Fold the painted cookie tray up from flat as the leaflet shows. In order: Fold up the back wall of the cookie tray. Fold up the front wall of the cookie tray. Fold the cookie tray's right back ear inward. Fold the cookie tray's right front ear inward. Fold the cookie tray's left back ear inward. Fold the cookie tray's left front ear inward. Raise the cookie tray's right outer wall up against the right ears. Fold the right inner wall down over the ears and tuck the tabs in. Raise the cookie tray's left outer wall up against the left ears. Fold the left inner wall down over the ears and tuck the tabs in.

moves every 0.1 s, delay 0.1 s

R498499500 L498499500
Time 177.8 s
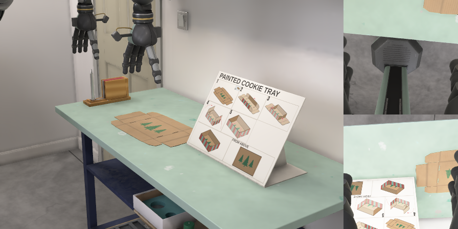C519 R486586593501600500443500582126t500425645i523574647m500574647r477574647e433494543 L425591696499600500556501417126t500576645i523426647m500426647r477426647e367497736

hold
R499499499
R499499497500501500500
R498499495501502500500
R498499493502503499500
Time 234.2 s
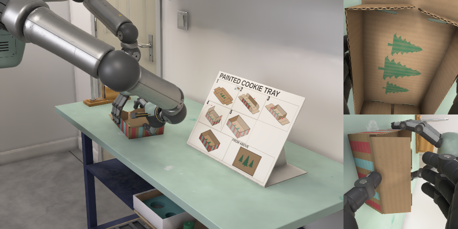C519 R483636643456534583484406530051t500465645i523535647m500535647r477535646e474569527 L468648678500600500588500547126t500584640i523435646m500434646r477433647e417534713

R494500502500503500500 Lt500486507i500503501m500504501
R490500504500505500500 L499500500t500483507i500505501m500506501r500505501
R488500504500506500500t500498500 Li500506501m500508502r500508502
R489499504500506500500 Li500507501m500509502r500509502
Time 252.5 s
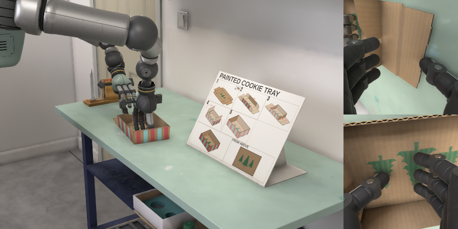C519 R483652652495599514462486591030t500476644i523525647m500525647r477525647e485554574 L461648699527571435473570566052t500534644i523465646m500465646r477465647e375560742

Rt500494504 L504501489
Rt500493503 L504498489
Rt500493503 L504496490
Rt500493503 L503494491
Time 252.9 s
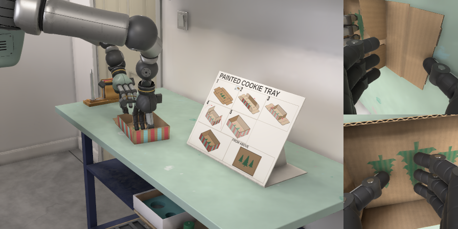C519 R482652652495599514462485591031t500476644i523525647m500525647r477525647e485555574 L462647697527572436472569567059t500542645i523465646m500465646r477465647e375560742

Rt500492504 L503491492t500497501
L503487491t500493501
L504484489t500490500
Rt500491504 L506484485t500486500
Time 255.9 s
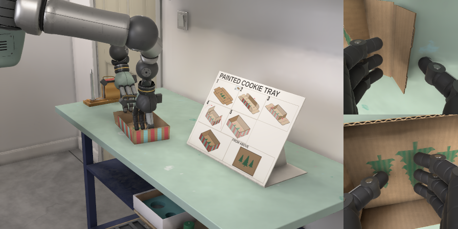C519 R482652653495599514462485591032t500474645i523525647m500525647r477525647e485554574 L462649696516591462465541584046t500533645i523469647m500469646r477469647e385554739

L511504473
Rt500490504 L509500478496500498500t500504500i500496500m500497500r500497500
L505495488489500495500t500505500r500496500
Rt500489503 L500491496484500494500m500497500
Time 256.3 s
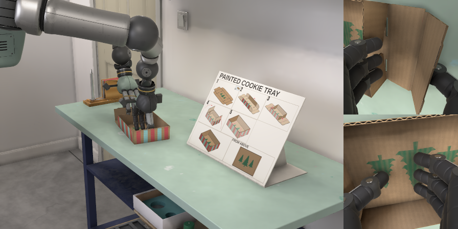C519 R482652652495599515462485591031t500475645i523525647m500525647r477525647e485554574 L466649688519588456466547581052t500537645i523467647m500467646r477467647e386557738

L496490498483500493500t500501500r500498500
L495489497483500493500t500499500
L495486495483500493500t500498500
L496485493483500493500t500496500
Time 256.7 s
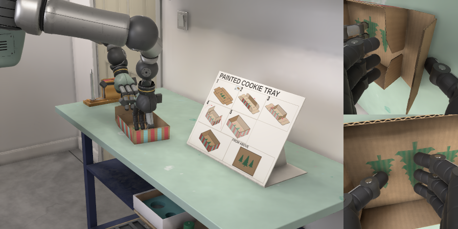C519 R482652653495599514462485591033t500474644i523525647m500525647r477525647e485554574 L464643686527572436472569567057t500540645i523465647m500466646r477465647e376561741

L497486491484500494500
Rt500491504 L498489489484500494500t500495500
L498491488484500493500
L498494488483500493500t500496500
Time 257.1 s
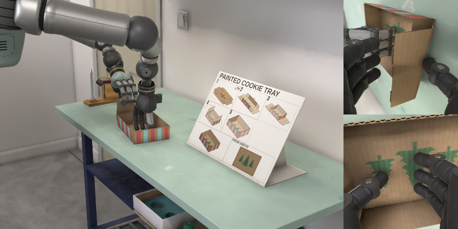C519 R482652652495599514462485591032t500475644i523525647m500525647r477525647e485554574 L463637682533552421480585548054t500537645i523465647m500466646r477465647e369566742

L499498489483500494500
L500501492487500495500e498513495
L500502496
hold
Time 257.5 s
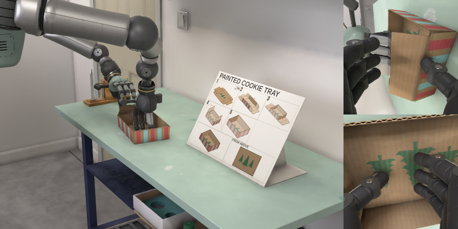C519 R482652652495599514462485591032t500475645i523525647m500525647r477525647e485555574 L463636679536535414487594532052t500535645i523465647m500466646r477465647e367571740

hold
Rt500490503 L501500499
L501502500499500500500t500499500
L500507500t500495499i500502500m500502500r500502500
L500510501499499500500t500488497i500506499m500506499r500506499
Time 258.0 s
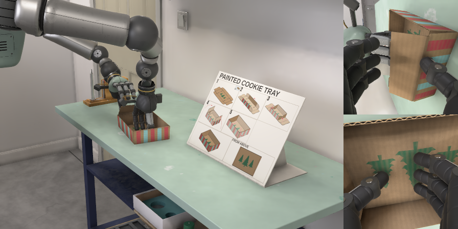C519 R482652652495599514462485591032t500475644i523525647m500525647r477525647e485555574 L462638679537534413487594531050t500534645i523465647m500466646r477466647e368572740

L501511501t500483496i500509499m500509499r500509499
L501511501t500484496i500510499m500510499r500510499
L501510501499500499500t500486497i500509499m500509499r500509499
L501507500503499501500t500509503i500499501m500499501r500499501
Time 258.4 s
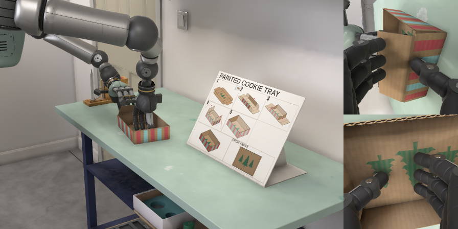C519 R482652652495599514462485591032t500475644i523525647m500525647r477525647e485555574 L462642680538533413487594530024t500518641i523475645m500476645r477476646e368574738

L502503497510500505500t500515504
L503501495515500507500t500518505
L503501494517500507500t500508502
L502502494518500507500t500501500
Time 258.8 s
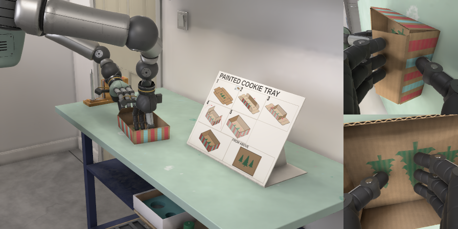C519 R482652652495599515462485591032t500475644i523525647m500525647r477525647e485555574 L463644678534552421479586547041t500532646i523472647m500473647r477473647e370569740

L503502495518500508500i500499500
L503505496517500508500t500497499i500501500m500501500r500501500
L503508495517500507500t500494499i500503500m500503500r500503500
Rt500491504 L502508495517500507500r500503499
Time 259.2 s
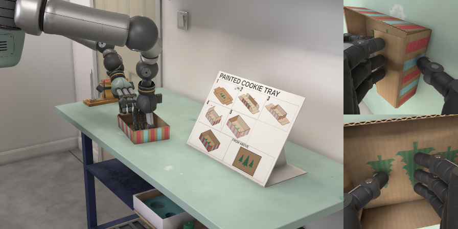C519 R482652652495599515462485591032t500475644i523525647m500525647r477525647e485555574 L464646677527573438471568567038t500529645i523473647m500473647r477473647e377564740

L501507496516500507500t500495499i500503500m500503500r500503500
L501505498515500507500t500495499i500503499m500503499r500503499e523488492
L501504499513500506500i500503499r500503499e524488491
Rt500490504 L501504500512500505500m500503500r500503500
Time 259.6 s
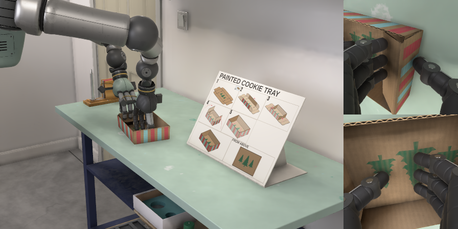C519 R483652652495599515462485591031t500476644i523525647m500525647r477525647e485555574 L464649676520587455465549580030t500524644i523476646m500476646r477476646e387559737

L501504500511500505500t500498500i500502500
L500503500510500505500t500498500m500502500r500502500
L500503500509500504500t500498500i500502500m500502500r500502500
L500503500509500504500t500498500i500502500m500502500r500503500
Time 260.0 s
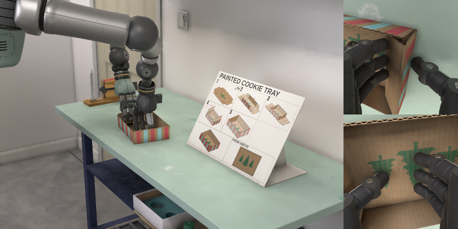C519 R483652652495599515462485591031t500476644i523525647m500525647r477525647e485555574 L464650677514594469462534586026t500522644i523478646m500478646r477478646e394557733

Rt500489504 L500502500509500504500t500498500i500502500m500503500
L500502501509500504500t500497500i500502500r500503500
L500502501509500504500t500496499i500503500m500503499r500504499
L500502501509500504500t500496499i500504500m500504499r500504499
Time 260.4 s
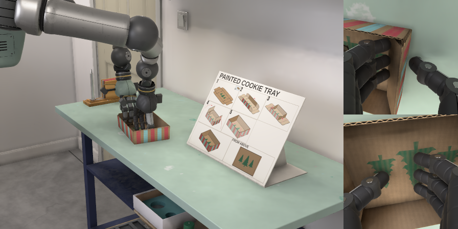C519 R483652652495599515462485591031t500475644i523525647m500525647r477525647e485555574 L464651677508598482461520590021t500519644i523480646m500480646r477480646e401555728

L500501500509500504500t500495498m500504499r500505499
L500501501508500504500t500495498i500504499m500504499
Lt500495499i500504499m500505499r500505499
Rt500488504 Lt500496499i500504499m500505499r500505499
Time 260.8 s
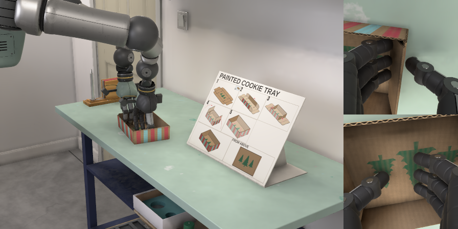C519 R483652652495599515462484591031t500476644i523525647m500525647r477525647e485555574 L464651677503600492460508591014t500514642i523483646m500482645r477482646e407554723

Lt500496499i500505499m500505499r500506499
Lt500495499i500505499m500506499r500506499
Rt500488503 Lt500495499i500506499m500506499r500507499
Lt500494498m500507498r500507498
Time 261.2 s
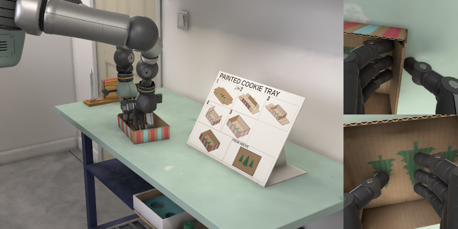C519 R483652652495599515462484591031t500476645i523525647m500525647r477525647e485555574 L464651677503600492460508591009t500511642i523485646m500484646r477484646e407554723

Lt500493497i500507498m500508498r500508498
Lt500492497i500507498m500508498r500509498
Lt500491497i500507498m500508498
Rt500488504 Lt500491496i500508497m500508497r500509497
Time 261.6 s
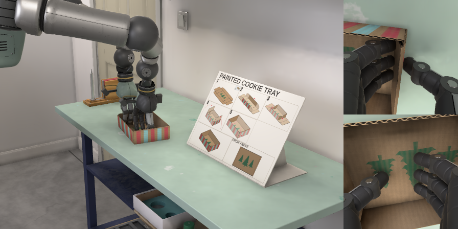C519 R482652652495599515462484591032t500475644i523525647m500525647r477525647e485555574 L463651677503600493460508591006t500510642i523486646m500486646r477486646e407554723

Lt500490496m500509497r500510497
Lt500489495i500509497m500510497r500511496
R499511499t500485503i500503500m500503500r500503500 Lt500488495
R501505502t500482503i500504500m500505500r500505500 Lt500488494i500509497m500510496r500511496
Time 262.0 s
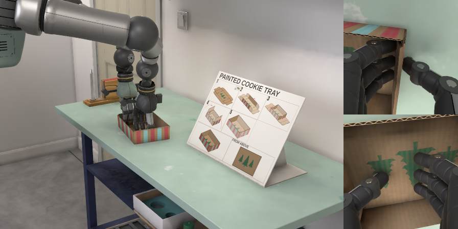C519 R482652653495599515462484591033t500474644i523525647m500525647r477525647e485555574 L463651678503600492460508591004t500509641i523488646m500487646r477487646e407554723

R503499504503500501500t500484503i500503500m500503500r500503500 Lt500487494i500509497m500511496r500511496
R506493505503501501500t500482502i500505500m500505500r500505500 Lt500486494i500510497r500512496
R506488504503501501500t500487501i500502500m500502500r500502500e502492497
R506484504503501501500t500495499i500505500m500505500r500505500 Lt500485493i500510496m500512495r500513495
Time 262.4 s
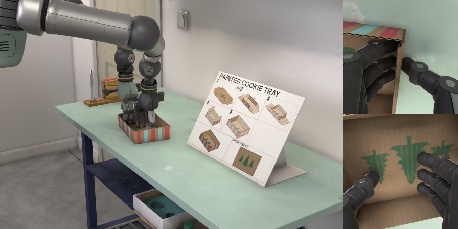C519 R485649655493598517463482591054t500458647i523530647m500530647r477530647e485553574 L464652678503600492460508591002t500508641i523489646m500488646r477488646e406554723

R506484503502502500500t500503498i500505500m500505500r500505500 Lt500484492i500511495
R507486503501502500500t500502498i500508500m500508500r500508500
R509486504501502500500t500500499i500509500m500509500r500509500 Lt500483491i500513495m500513495r500514494
R510486505501503501500t500495500i500510500m500510500r500510500 L499502499
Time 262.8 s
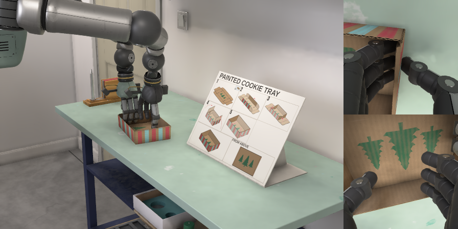C519 R488643657494598520466479592060t500459645i523537647m500537647r477537647e486550573 L464651678503600492460508591000t500507641i523489646m500489646r477489646e406553723

R509486505501503501500t500499500i500503500m500503500r500503500 L499503499t500482490i500513494m500514494r500515493
R506487508501503500500t500497500i500504500m500503500r500503500 L499503500
R502489517t500498500m500502500r500502500 L499504500t500481489i500514494m500514493r500515493
R493494532501501500500t500494500i500506500m500506500r500506500 L499505500
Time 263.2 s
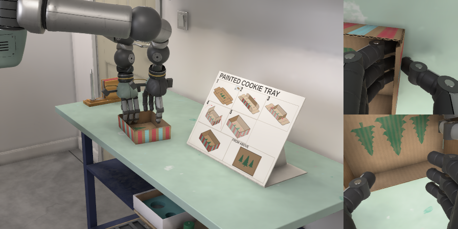C519 R491637661494598521470478593068t500456645i523543647m500542647r477542647e486547576 L464652678503600492460508591000t500507641i523490646m500490646r477490646e406554723

R489499535501501500500t500491500i500508500m500509500r500509500 Lt500480488m500515493r500516493
R492501520t500491500i500509500m500509500r500509500 L499505500
Lt500479488i500515493m500516493
L499505499t500478487r500517492
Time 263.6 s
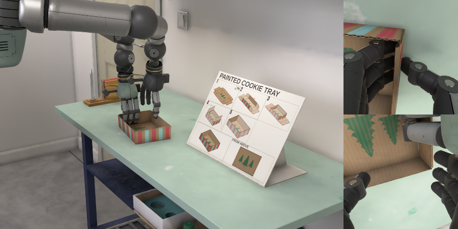C519 R488637671494597522470477593086t500448645i523551647m500551647r477551647e484548585 L464652678504600492460509591000t500506641i523490646m500490646r477490646e406554723

hold
Lt500477486i500516492m500517492
R500501500
R500507501500499500500
R501514502
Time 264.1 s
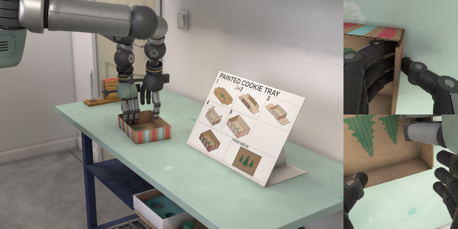C519 R488638671494597522470477593088t500447645i523552647m500552647r477552647e484549585 L464652678504600492460509591000t500506641i523490646m500490646r477490646e406554723

R501517501
R500516500
R500514498499500499500
R500512496497500499500
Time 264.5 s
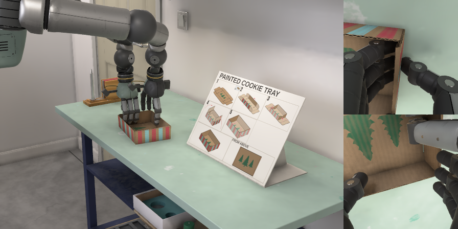C519 R489644672494597522470477592089t500447645i523552647m500553647r477552647e483552586 L464652678504600492460509591000t500506641i523490646m500490646r477490646e406554723

R501515495495500499500m500499500
R501518495494500498500
R500518495i500496501m500495501
R500517496i500493502m500492502 Lt500478487i500516493r500518492
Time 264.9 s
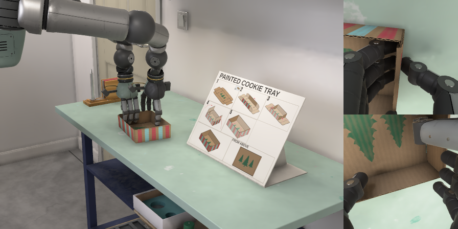C519 R489645671494597522468477592095t500447645i523558645m500559645r477552647e482552586 L464652678504600492460509591000t500507641i523490646m500490646r477490646e406554723

Ri500491503m500490503
Ri500490503m500488503
Ri500489503m500487503 Lt500479488i500515493r500517492
Ri500488503m500486503 L500505498502500501500t500484493i500512495m500513494r500514494
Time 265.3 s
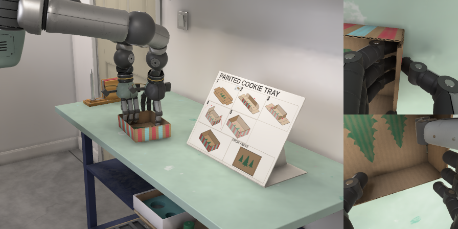C519 R489645671493597523468476592095t500447645i523558645m500559645r477552647e483553586 L464652678504600492460509591000t500507641i523490646m500490646r477490646e406554723

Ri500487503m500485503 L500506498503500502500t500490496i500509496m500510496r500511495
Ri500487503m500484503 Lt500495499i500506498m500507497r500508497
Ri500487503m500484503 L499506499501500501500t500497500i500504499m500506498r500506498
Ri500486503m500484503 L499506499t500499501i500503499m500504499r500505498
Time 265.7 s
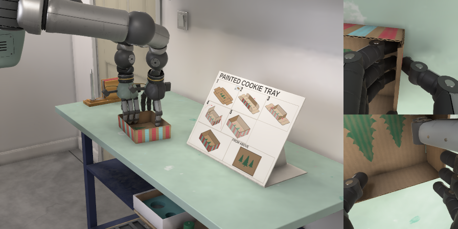C519 R489645671493597524468475592093t500446645i523556646m500557646r477552647e483553586 L464652678503600495460506592000t500508642i523490646m500490646r477490646e408554721

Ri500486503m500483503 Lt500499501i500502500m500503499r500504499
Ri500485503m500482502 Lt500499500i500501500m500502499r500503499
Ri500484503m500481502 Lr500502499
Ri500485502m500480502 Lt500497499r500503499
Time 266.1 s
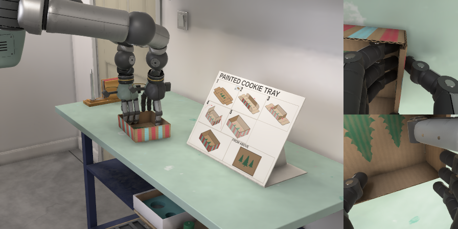C519 R489645671493597524469475592092t500446645i523555647m500556647r477552647e483553586 L464653677502600495460505592003t500511644i523490646m500490646r477490646e408555721

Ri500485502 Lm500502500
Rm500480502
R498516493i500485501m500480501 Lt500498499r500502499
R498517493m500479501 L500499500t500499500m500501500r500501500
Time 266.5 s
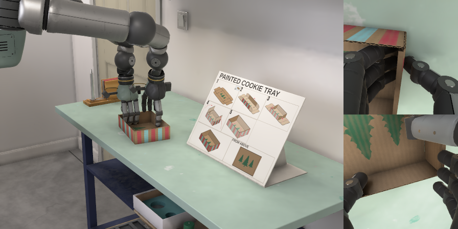C519 R489645672493597523469476592091t500446645i523553647m500555647r477552647e483553586 L464653677502600495460505592003t500511644i523490646m500490646r477490646e408554721

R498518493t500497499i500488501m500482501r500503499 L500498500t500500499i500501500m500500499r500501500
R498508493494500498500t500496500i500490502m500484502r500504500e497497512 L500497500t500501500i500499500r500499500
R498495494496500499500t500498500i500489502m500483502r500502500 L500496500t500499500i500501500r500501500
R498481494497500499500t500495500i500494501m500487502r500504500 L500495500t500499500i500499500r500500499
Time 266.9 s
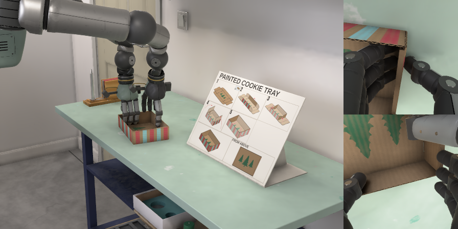C519 R489644671493597523470476592089t500443645i523549648m500550648r477555647e483551585 L464653677502600495460505592005t500512644i523490646m500489646r477487647e408554721

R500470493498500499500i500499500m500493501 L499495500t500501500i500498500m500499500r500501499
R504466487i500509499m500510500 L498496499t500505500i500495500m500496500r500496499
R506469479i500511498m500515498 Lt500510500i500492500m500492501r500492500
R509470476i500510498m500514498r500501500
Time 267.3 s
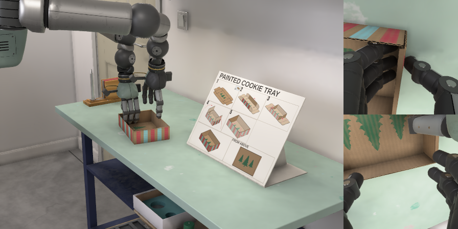C519 R491631665494597522469477592092t500440645i523552648m500550649r477558647e486545579 L464651677502600495460505592011t500515644i523486646m500486646r477485646e408553722

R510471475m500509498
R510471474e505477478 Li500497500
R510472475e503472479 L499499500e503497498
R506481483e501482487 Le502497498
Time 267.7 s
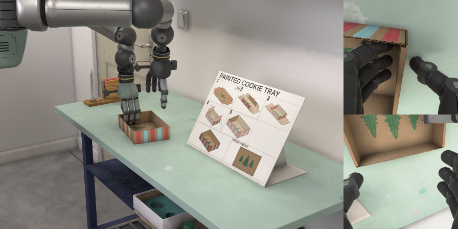C519 R496619655494597522469477592100t500440645i523558647m500558647r477558647e488535568 L464652677502600495460505592022t500521644i523481646m500482646r477481646e408553722

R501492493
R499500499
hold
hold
